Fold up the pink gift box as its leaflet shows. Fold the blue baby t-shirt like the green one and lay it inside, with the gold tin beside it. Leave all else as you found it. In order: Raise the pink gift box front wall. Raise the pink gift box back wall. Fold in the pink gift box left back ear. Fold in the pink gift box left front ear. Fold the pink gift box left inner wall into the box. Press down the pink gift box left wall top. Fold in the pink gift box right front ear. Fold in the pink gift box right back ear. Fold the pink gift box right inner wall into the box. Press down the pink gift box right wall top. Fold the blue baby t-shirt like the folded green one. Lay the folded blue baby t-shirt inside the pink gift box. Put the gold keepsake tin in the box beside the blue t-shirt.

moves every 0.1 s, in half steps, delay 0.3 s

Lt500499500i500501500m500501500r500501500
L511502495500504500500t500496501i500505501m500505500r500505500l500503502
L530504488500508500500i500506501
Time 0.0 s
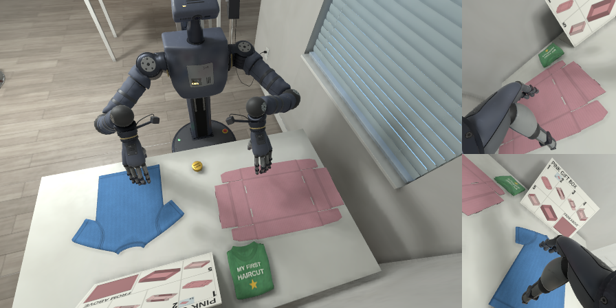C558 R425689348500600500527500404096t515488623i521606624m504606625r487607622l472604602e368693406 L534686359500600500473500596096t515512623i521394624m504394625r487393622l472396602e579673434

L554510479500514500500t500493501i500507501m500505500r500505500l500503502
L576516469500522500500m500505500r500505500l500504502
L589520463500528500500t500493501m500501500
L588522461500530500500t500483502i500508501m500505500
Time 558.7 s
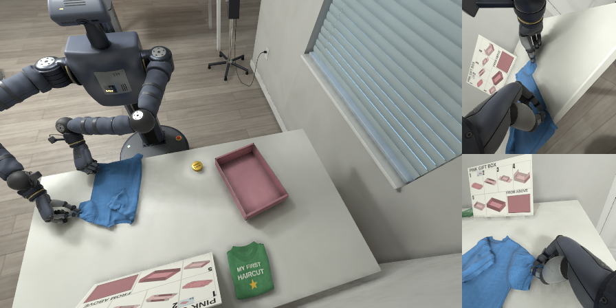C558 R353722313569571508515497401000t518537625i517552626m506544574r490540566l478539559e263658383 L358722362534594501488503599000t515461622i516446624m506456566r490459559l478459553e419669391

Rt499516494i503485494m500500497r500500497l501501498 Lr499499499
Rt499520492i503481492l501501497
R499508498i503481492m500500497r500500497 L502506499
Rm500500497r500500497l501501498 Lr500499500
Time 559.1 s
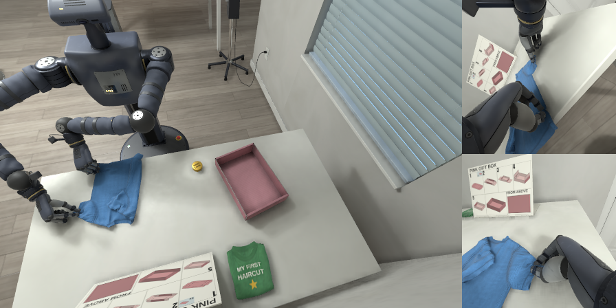C558 R353722313570571508515497401000t518537625i516552626m506544574r490540566l478539559e263658383 L358722362534594501488503599000t515461622i516446624m506456563r490458556l478458551e420669391

R500508500m500500497l501501498
Rm500500497r500500497l500500498 L502504499
Rm500500497l500500498
R499510498m500500497r500501497l500500498
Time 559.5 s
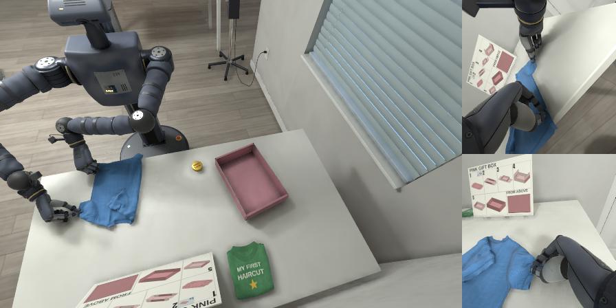C558 R353722313570571508515497401000t518538625i518552626m506544570r490540562l479540556e263658383 L358722362534594501488503599000t515461622i516446624m506455563r490458556l478458551e420669391

Rm500500497l500501498
Rm500500497r500501498l500501498
Rm500501498r500501498l500501498
R500502500499500507500e504484494 L503498501498500505500
R504488500499500516500m500501499r500501499e506470495 L504488500498500514500
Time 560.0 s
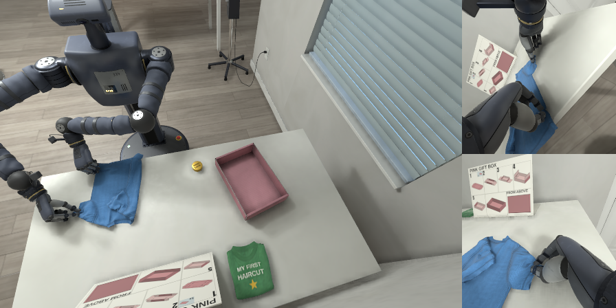C558 R353722313570571508515497401000t518538625i517552626m506544565r490541558l478540553e263658383 L358722362534594501488503599000t515461622i516446624m506455563r490457556l478458551e420669391

R508474498498500523500r499502499 L509480500497500521500
R513466499494500525500 L510476502496500524500t501493498i501507497
R514464502493500523500 L508478503496500524500t500498500i500503500
R514468502495500522500 L508482503495500522500
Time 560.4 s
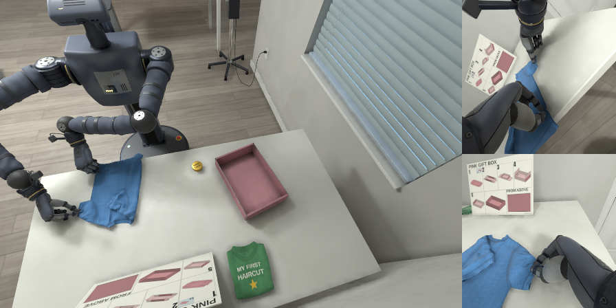C558 R353722313566575508515498401000t518538625i517552626m506545563r490542556l478541551e264655383 L358721362530595500488504599000t515461622i516446624m506455563r490457556l478458551e422669391

R515470500496500524500 L509484500495500522500t501497499i501504499
R518472500496500524500 L512486501498500523500t501496499i501505498
R523474502497500526500 L512486503497500526500t501495499
R526476503496500529500 L515488504496502529500
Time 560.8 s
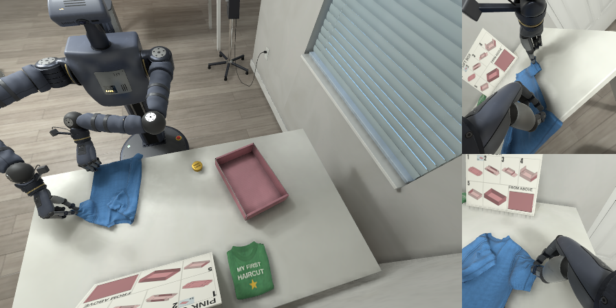C558 R355715313552585505515497401000t518538625i517552626m506545563r490543556l478542551e266650381 L360717362513599497488505599000t515462623i516446625m506455563r490457556l478458551e432670391

R530474504495500531500 L517490503496502529500m500500501
R536474505493500532500e557458476 L521492503496502529500e562516520
R538476506493500532500e563458475 L522492505496502529500
R541478507495500531500e569460477 L525492506496502530500
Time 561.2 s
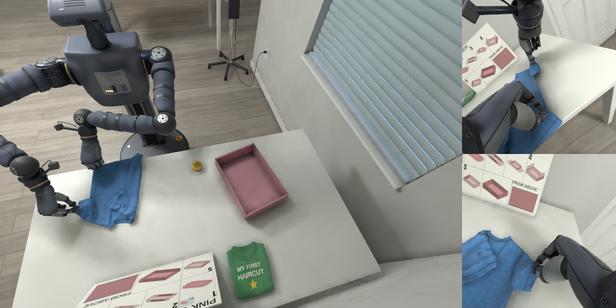C558 R359710313534594503516497401000t518538625i517552626m506545563r490543556l478542551e272645377 L361714363494600494487505599000t515461623i517446624m506455563r490457556l478458551e442673392

R543478507495500531500 L525494506496504530500
R543482507495500531500 L527496505494504529500
R544488508495500531500 L527498505494502529500
R544492508493500532500 L524498504496502530500
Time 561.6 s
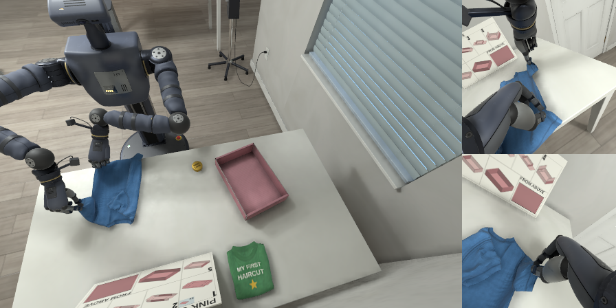C558 R365706314514599499516496401000t518538625i517552626m506545563r490543556l478542551e285636372 L365712363475597492488505599000t515461623i517445625m506455564r490457556l478458551e456678397

R541498507493500532500 L522500505496504530500
R540504506495500531500 L522504505497506528500
R538510506496500530500e587494497 L524506504497506526500
R538514506494500529500e585504498 L521508503497508528500
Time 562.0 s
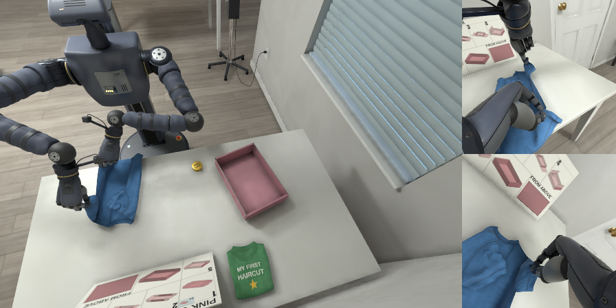C558 R373702315491599495517496402000t518538625i517552626m506545563r490543556l478542551e303630368 L369711364454588489489506599000t515461623i517445625m506455564r490457556l478458551e469684406

R538516506494500529500e578522497 L521508503497508528500
R538520506494500529500e575538496 L521510503497506528500
R538522506494498529500e577542499 L521512503497506528500
R539524508494500529500e578542506 L522512505499506527500
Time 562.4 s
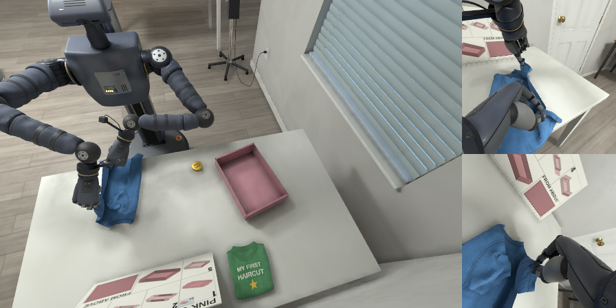C558 R382703316466594491518497402000t518538625i517552626m506545563r490543556l478542551e321629367 L374711365435575491492506600000t515461623i517445625m506455564r490457556l478458551e480690418

R539526508494500529500e576544511 L522512505499508522500
R541528507494500525500e572552513 L520514506500510518500
R538532506495500522500e568560514 L522518505500512513500
R538536506495500522500e567566520 L522518505501512511500
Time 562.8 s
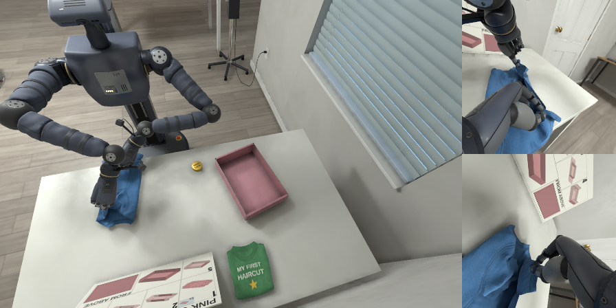C558 R388707317449585487519497402000t518538625i517552626m506545563r490543556l478542551e337638367 L377713366422562493496506600000t515461623i517445625m506455564r490457556l478458551e487694429

R529528506497500517500e553548519 L517514503500508509500
R513514505e522522510 L508506503500504504500
R500502500498498501500
hold
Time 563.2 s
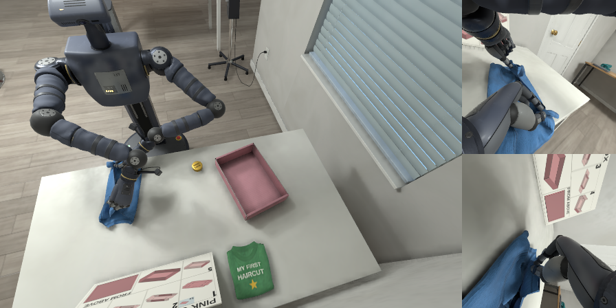C558 R396713318434573485519497402000t518538625i517552626m506545563r490543556l478542551e352650370 L382716367415552499502506600000t515461623i517445625m506455564r490457556l478458551e493691435

hold
hold
R503498501
R501500502
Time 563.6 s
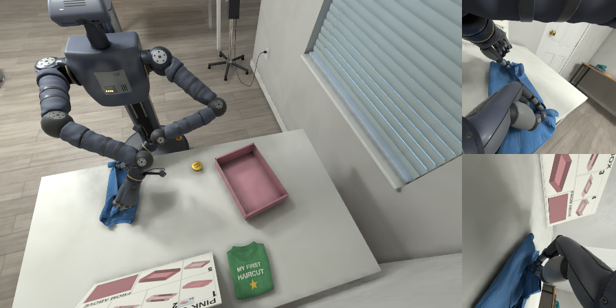C558 R399716319430569484520497402000t518538625i517552626m506545563r490543556l478542551e355653371 L384717368413550502505506600000t515461623i517445625m506455564r490457556l478458551e493690435

R501500502
hold
hold
hold
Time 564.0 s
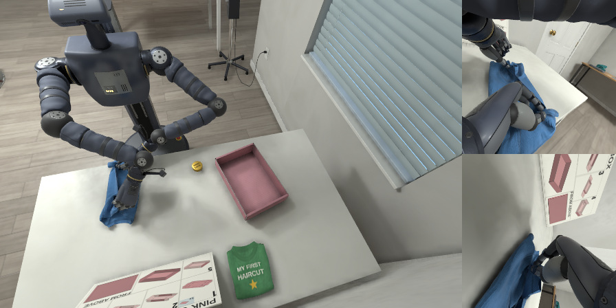C558 R399716319430569484520497402000t518538625i517552626m506545563r490543556l478542551e355653371 L384717368413550502505506600000t515461623i517445625m506455564r490457556l478458551e493690435

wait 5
R508500503
R515502504 L501502502
R520502506e514520507
R520502506e513522505 L500502504
R518502505e513520509
R515502504e512516507
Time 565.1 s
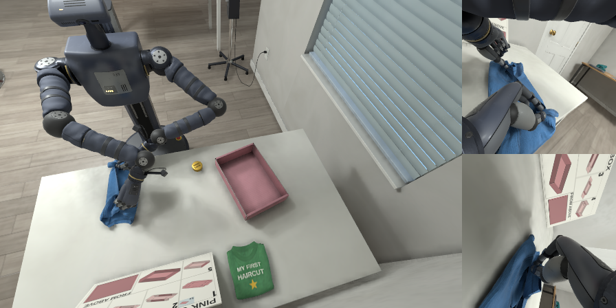C558 R401716319430570484520497402000t518538625i517552626m506545563r490543556l478542551e357654372 L384717368413550502505506600000t515461623i517445625m506455564r490457556l478458551e493690435

R511500504 L501500502
R505500502500500500500
R500500500
hold
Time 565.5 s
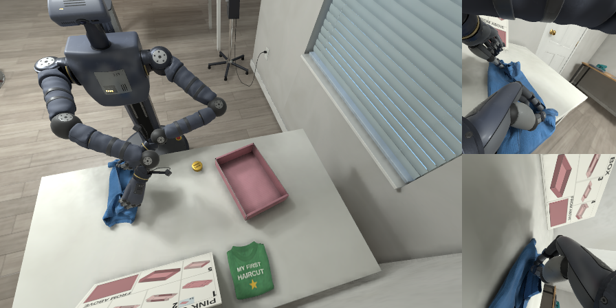C558 R405716320430569484520497402000t518538625i517552626m506545563r490543556l478542551e360658373 L384717368413550502505506600000t515461623i517445625m506455564r490457556l478458551e493691436

hold
hold
R499500498
hold
R497500499
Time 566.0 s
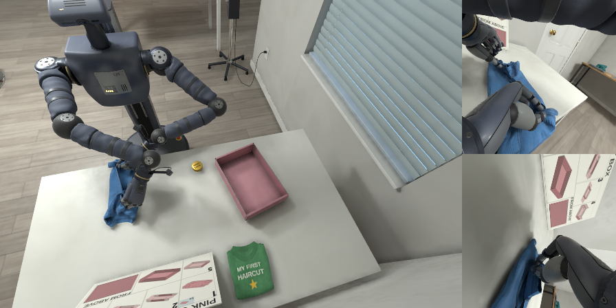C558 R405716321430569484520497402000t518538625i517552626m506545563r490543556l478542551e360658374 L384717369413550502505506600000t515461623i517445625m506455564r490457556l478458551e494691436

hold
R500498500
hold
R500500500499500503500
R501502502499500507500
R502504504498500514500e519522513
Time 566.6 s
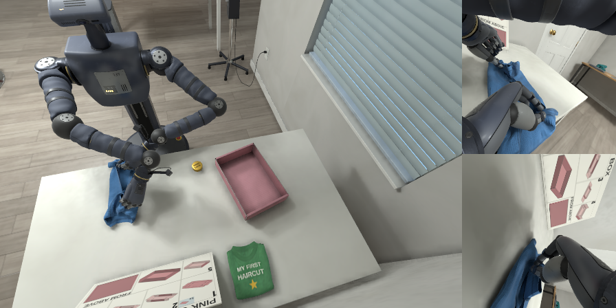C558 R405716320430569484520497402000t518538625i517552626m506545563r490543556l478542551e360658374 L384717369413550502505506600000t515461623i517445625m506455564r490457556l478458551e494691436

R502506504497500521500
R503506505495500522500e528536522
R502502504495500518500
R499502503499500512500
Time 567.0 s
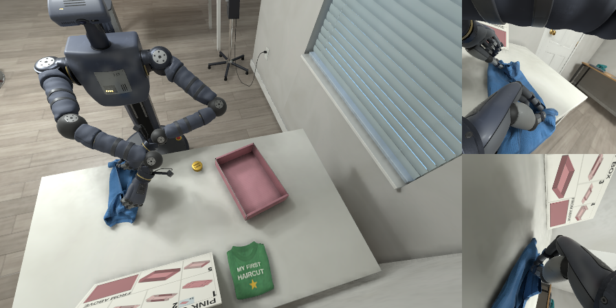C558 R405717321425564484520498402000t518538625i517552626m506545563r490543556l478542551e362660375 L384717368413550502505506600000t515461623i517445625m506455564r490457556l478458551e494691436

hold
hold
R500500500
hold
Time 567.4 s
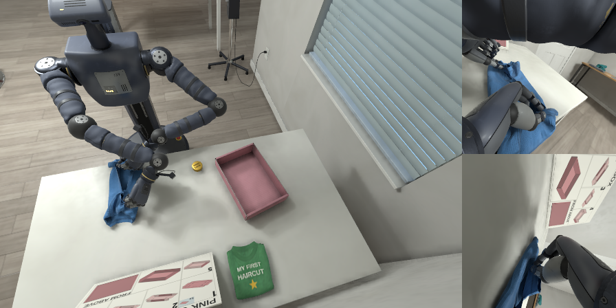C558 R405717321418554483520498402000t518538625i517552626m506545563r490543556l478542551e367665379 L384717369413550502505506600000t515461623i517445625m506455564r490457556l478458551e494691436

Lr500500501
Rt499513495i502488495m500499503r500499502l500499501 Lt500499499i500502499m500500502r500501502l500500501
Rt498501498i500501499m500499506r500498506l501499503 Lt500505500i499496500m500503504r500502506l500500503
Rt497493500i498511500m500498508r500499506l501498507 Lt500509501i499492501m500501505r500502508l501502508
Rt497491500i498512500m500499508r500498508 Lt500509501i499491501m500500504
Rt498491501i498511500r500499505 Li499494501m500500503r500501504
Rt499496500i499505500l500500502 Lm500500502
Rt500499500i500501500m500501501r500500501l500500502 Lm500500502l500501501
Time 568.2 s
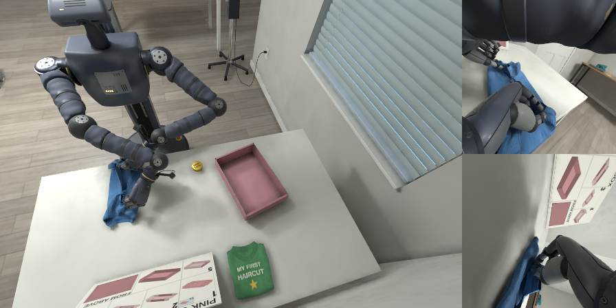C558 R405717321418554482520498402000t516537624i517554625m506544568r490541561l478540554e367666379 L384717369413550502505506600000t515465623i516442625m506457568r490459562l478459555e494691436

Lm500500502
Rm500500501 Lm500500502
Lm500500502
Lm500500502
hold
R503498501 L500498500
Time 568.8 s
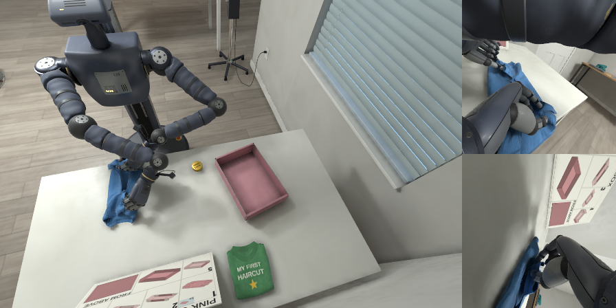C558 R405717321418554482520498402009t515529624i515564625m506543574r490540566l478539560e367666379 L384717369413550502505506600009t515471624i515436626m506457573r490460566l479461560e494691436

R511492504500500496500e501504502 L507492501
R520484506502500490500e501506502 L515486504
R521480508503500488500e497500499 L518482505
R519478507501500488500e495494498 L516482506
R511476504501500488500e489492492 L517482503
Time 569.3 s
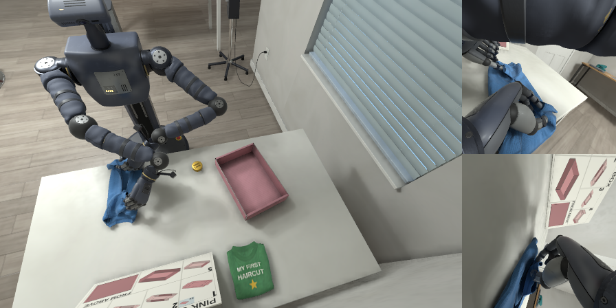C558 R406716322419555482520498402009t515529624i515564625m506543574r490540566l478539560e367666379 L384717369413550502505506600009t515471624i515436626m506457574r490460566l479461560e494690436

R505476502502500486500e480490485 L519484502
R500476500504498480500 L519482502500500491500
R496474497507496477500 L517482503500500482500
R489470496508494474500 L516480501501498479500
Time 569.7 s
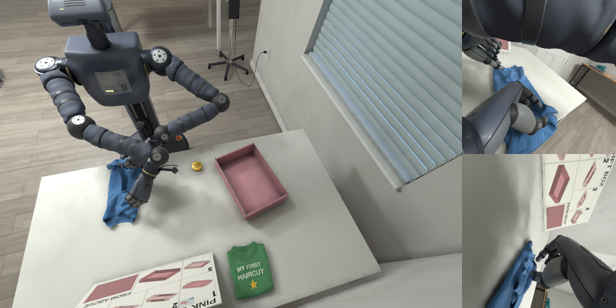C558 R410712323424563483520498402009t515529624i515564625m506543574r490540566l478539560e366665378 L388713370413550502505506600009t515471624i515436626m506457574r490460566l479461560e497685438

R487468495505494473500 L517482499501498479500e508454489
R484468494505494473500e435476469 L517482499501500479500
R481470493508494474500e436480472 L518482496501500479500
R479472492508494474500e435486475 L518484496501500479500
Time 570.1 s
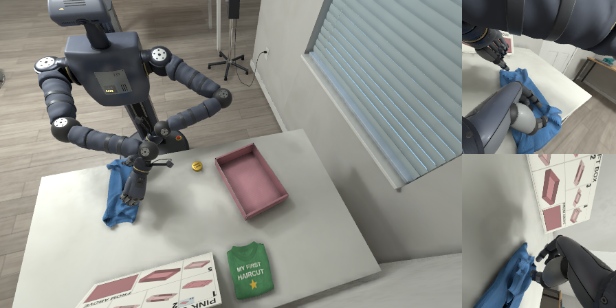C558 R410706322438577484523498403009t515529624i515564625m506543574r490540566l478539560e357662372 L393709370420560501505505600009t515471624i515436626m506457574r490460566l479461560e500678438

R479476492508494474500 L516486497501498478500
R479482492507494472500 L517486499501498478500
R476488491507494472500 L517490499500500480500
R472494493509492476500 L517494499501500484500
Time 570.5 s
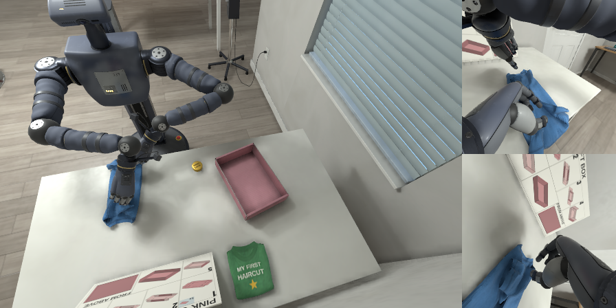C558 R406700321455588485527498404009t515529624i515564625m506543574r490540566l478539560e343658366 L397706369430571501505503600009t515471624i515436626m506457574r490460566l479461560e501669436

R470498492512488479500 L517496499500500487500
R469500490514484478500e429528495 L516496501499500487500
R464500488514484478500 L516498501499500487500
R459500488511484477500 L517498499500500487500
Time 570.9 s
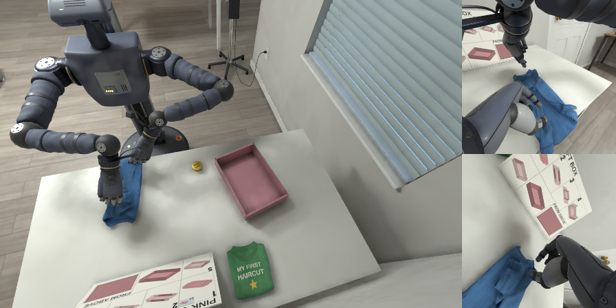C558 R402698320473596488532497405009t515529624i515564625m506543574r490540566l478539560e329659363 L401705369440580501504502600009t515471624i515436626m506457574r490460566l479461560e501663434

R455500488511484477500 L517498499501500488500
R452502487514484478500 L518498500499500489500
R449502484514484478500 L516498501499500487500
R446504483514484478500 L516498501499500487500
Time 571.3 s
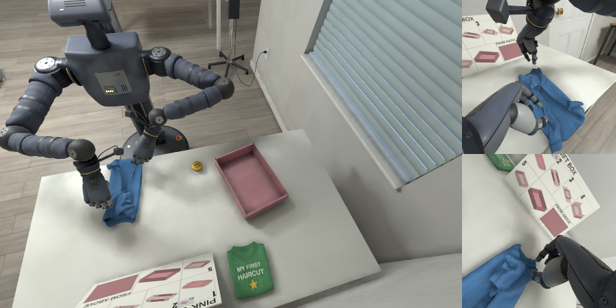C558 R395698318490599495543500410009t515529624i515564625m506543574r490540566l478539560e314665363 L405704368448585500505502600009t515471624i515436626m506457574r490460566l479461560e501661435

R441504483513484476500 L516498501499500487500
R440506484511484477500 L519498502500500487500
R437506483511484477500e438514524 L519498502501500488500
R434508482512484479500 L516498501499500489500
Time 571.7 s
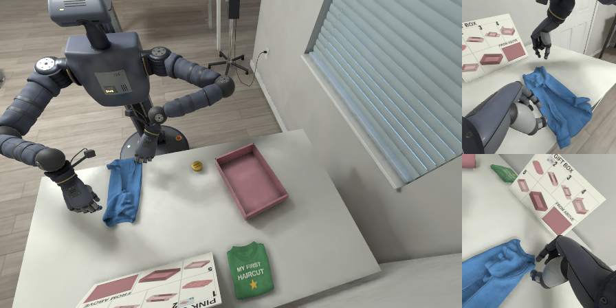C558 R384699315507600505554500416009t515529624i515564625m506543574r490540566l478539560e298670366 L409704369455590499505503600009t515471624i515436626m506457574r490460566l479461560e502659435

R437508483512486479500 L516498501499500489500
R462506489509490487500 L509500500498500492500
R487502495
R501500502500500500500
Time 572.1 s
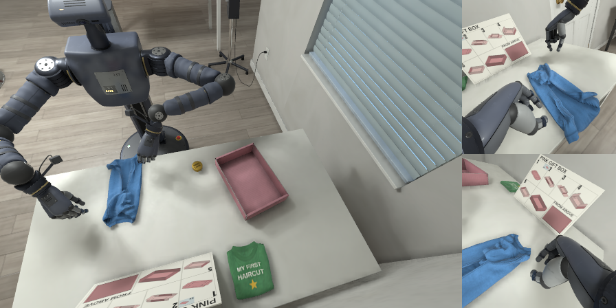C558 R371700312522596515563497423009t515529624i515564625m506543574r490540566l478539560e285673371 L413704369463593499505503600009t515471624i515436626m506457574r490460566l479461560e502657436

hold
hold
hold
hold
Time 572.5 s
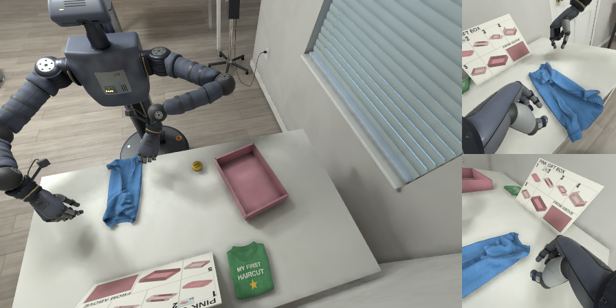C558 R368701311526595518565497424009t515529624i515564625m506543574r490540566l478539560e282675373 L414704369466594499505503600009t515471624i515436626m506457574r490460566l479461560e502656436

L487500500501502497500t500506501i500494500
L471500498499506494500e482488466
L450498497498508490500t500505500
L434500495498510486500
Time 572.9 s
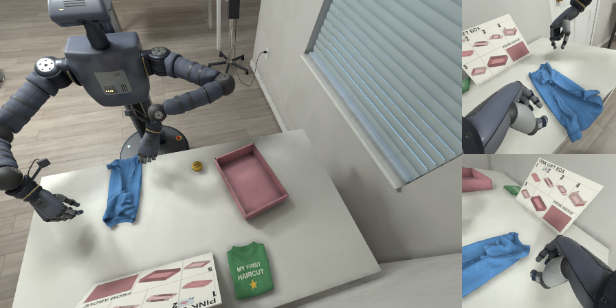C558 R368701311526595518565497424009t515529624i515564625m506543574r490540566l478539560e282675373 L414704369466594499505503600009t515471624i515436626m506457574r490460566l479461560e502656436

L427500494499512483500i500499500
L427502494498514481500
L428502498496514482500
L430504497497512484500e429482434
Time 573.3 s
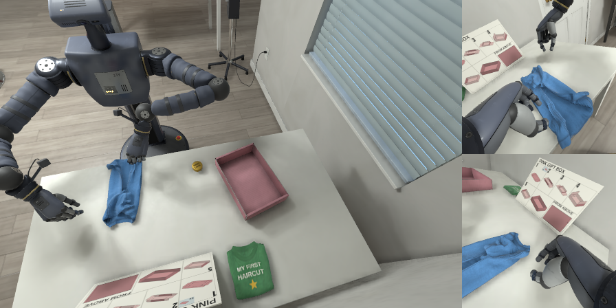C558 R368701311526595518565497424009t515529624i515564625m506543574r490540566l478539560e282675373 L405704368472596499511504599018t515476624i515430626m506457574r490460566l479461560e496654425

L432506496497512484500e430480440
R500500500 L435508497497512484500
L436518499498512486500
L441526497497510488500
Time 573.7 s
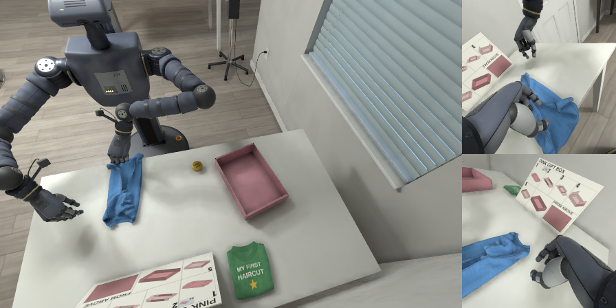C558 R368701311526595518565497424009t515529624i515564625m506543574r490540566l478539560e282675373 L388705368487599500522503597018t515476624i515430626m506457574r490460566l479461560e482651410

L455526499496508491500
L471518498497504495500
L485510500498502496500
hold
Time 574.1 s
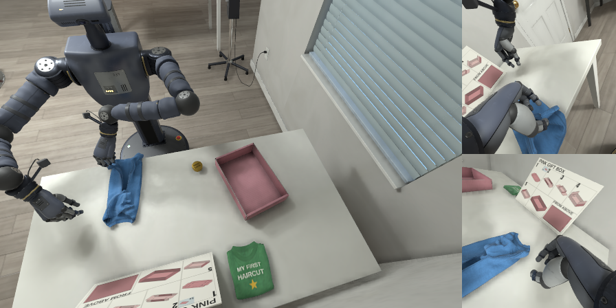C558 R368701311526595518565497424009t515529624i515564625m506543574r490540566l478539560e282675373 L375709367497600498530503595018t515476624i515430626m506457574r490460566l479461560e466650399

hold
hold
L500504500
L500510500
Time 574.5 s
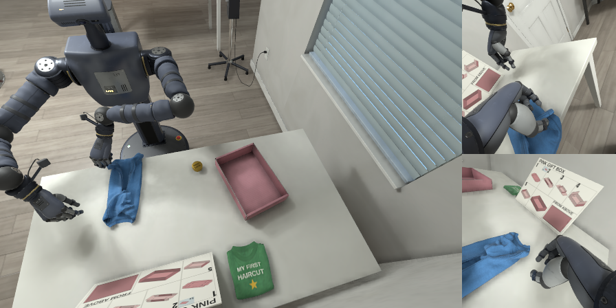C558 R368701311526595518565497424009t515529624i515564625m506543574r490540566l478539560e282675373 L372711367499600497532503595018t515476624i515430626m506457574r490460566l479461560e461651397

L500516500
L498522501e499508498
L498524501e499508498
L498522501
L498518501
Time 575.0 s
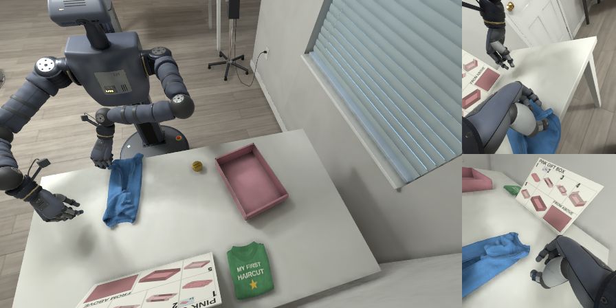C558 R368701311526595518565497424009t515529624i515564625m506543574r490540566l478539560e282675373 L372713367499600497532503595018t515476624i515430626m506457574r490460566l479461560e461652397

L498512501
hold
hold
hold
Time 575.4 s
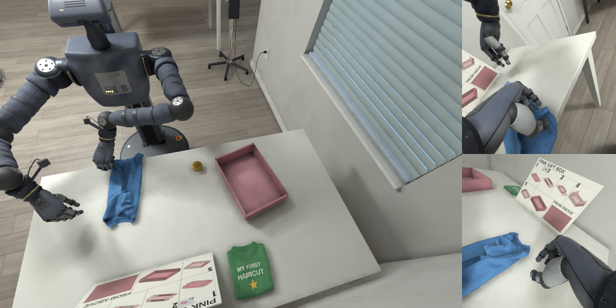C558 R368701311526595518565497424009t515529624i515564625m506543574r490540566l478539560e282675373 L372718367499600497532503595018t515476624i515430626m506457574r490460566l479461560e460655396

Lt500497500i500504500
Lt500495500i500506500
Li500506500
Lt500496500i500506500
Lt499496500i500506500
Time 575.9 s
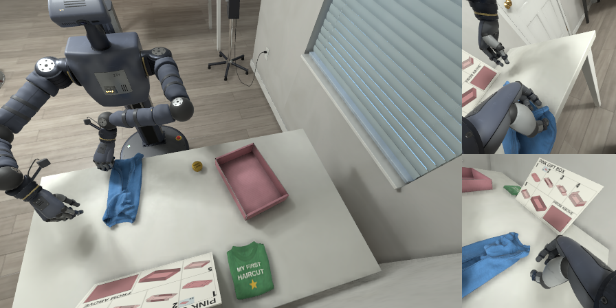C558 R368701311526595518565497424009t515529624i515564625m506543574r490540566l478539560e282675373 L372719367499600497532503595018t515476624i515430626m506457574r490460566l479461560e460655396

Lt500496500i501506500
Lt500496500i501507500
Lt500496500i501506500
Lt500496500i500507499
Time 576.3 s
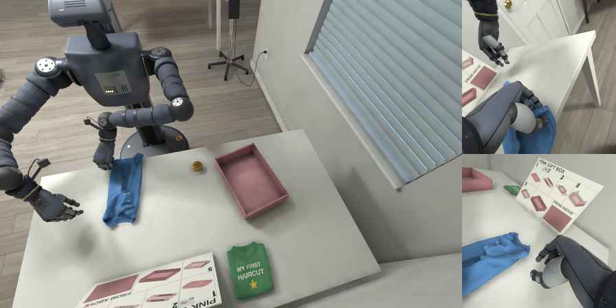C558 R368701311526595518565497424009t515529624i515564625m506543574r490540566l478539560e282675373 L372719367499600497532503595008t515470624i515438626m506457574r490460566l479461560e460655396

Lt500496500i501507499
Lt500496500
Lt500495500i501505499
Lt500495500i500504499
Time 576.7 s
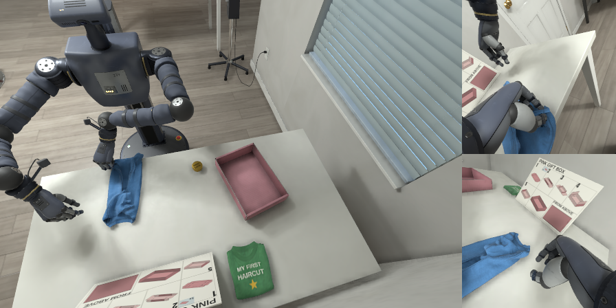C558 R368701311526595518565497424009t515529624i515564625m506543574r490540566l478539560e282675373 L372719367499600497532503595000t515466624i516446626m506457574r490460566l479461560e460655396

Lt500493500
Lt500492500
Lt501491497i502508497l500500499
Lt502484494i503515494m500500497r500499498l501500497
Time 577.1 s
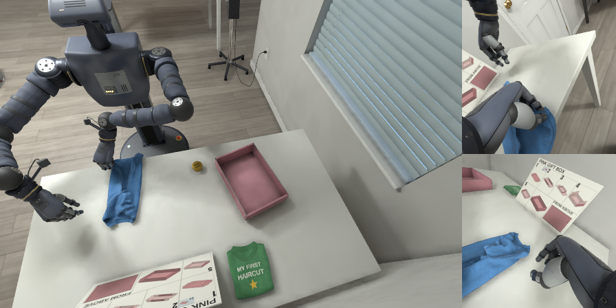C558 R368701311526595518565497424009t515529624i515564625m506543574r490540566l478539560e282675373 L372719367499600497532503595000t515464625i517449626m506457574r490460566l479461560e460655396

Lt502479491i504522491r500500497
Lm500500497l501499497
Lm500500497r500500497l501500497
Lm500500497r500500497
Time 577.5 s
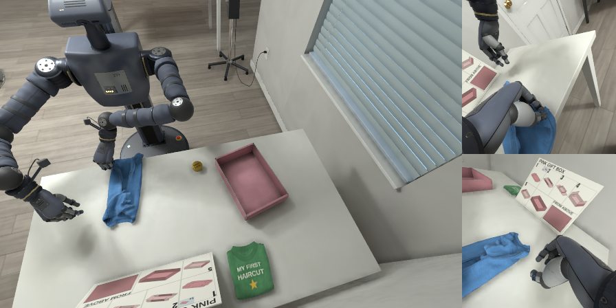C558 R368701311526595518565497424009t515529624i515564625m506543574r490540566l478539560e282675373 L372719367499600497532503595000t515462626i518448626m506457573r490460565l479461559e460655396

Lm500500497l500500498
Lm500500497r500500497l500500498
Lm500500497l500500498
L502498504498504501500m500500497r500499497l500499498
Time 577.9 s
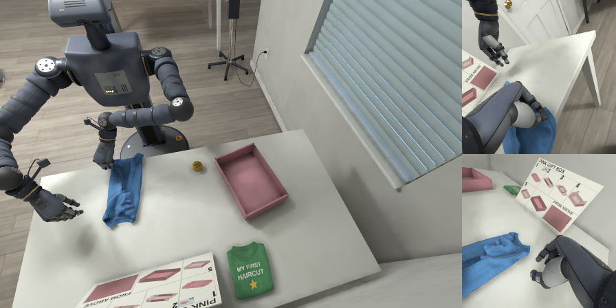C558 R368701311526595518565497424009t515529624i515564625m506543574r490540566l478539560e282675373 L372719367499600497532503595000t515463626i517450625m506457569r490460561l479461555e460655396

L504496505496510502500m500500497
L509492509495518503500m500499498l500499499
L510488513494526505500r500499499l500499499
L511490515492530506500m500499499
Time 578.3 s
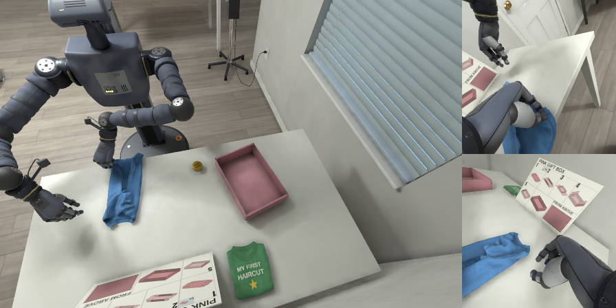C558 R368701311526595518565497424009t515529624i515564625m506543574r490540566l478539560e282675373 L372718368499600496534504594000t515463626i517450625m506457565r490460558l479460552e461655396

L511492515489530505500m500499499r499499499l500499499
L511496515490528507500r499499499e540498525
L511498515491528509500
L513500514489526510500r500499499
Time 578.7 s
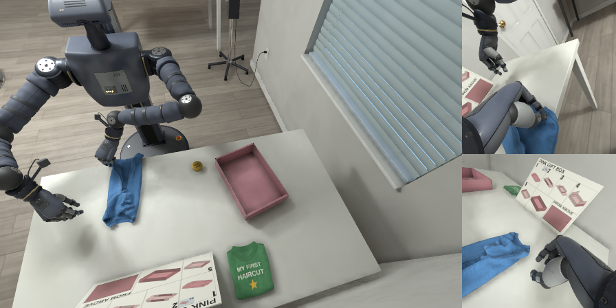C558 R368701311526595518565497424009t515529624i515564625m506543574r490540566l478539560e282675373 L374716370494599491551511585000t515463626i517450625m506456563r490459557l478459551e468655400

L514504516488526512500
L513504514488528512500
L513502514488528512500r500499500
L515502513490526511500
